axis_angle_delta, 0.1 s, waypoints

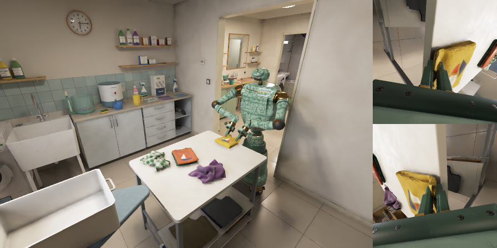R 447 -64 821, 67 10 -73, -72 -13 -68, 9. L 440 66 823, 67 -9 -74, 73 -7 68, 9. Base. Camera 1697 956 1637, -54 -74 -40, -80 60 -2

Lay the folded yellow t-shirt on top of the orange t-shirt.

right position: 1.4 0.2 4.0; rotation: -0.56 0.81 0.18 0.3; gripper: 0.4
left position: 1.4 0.2 4.0; rotation: 0.59 0.64 -0.49 0.3; gripper: 0.4
base: 0.0 0.0 0.0
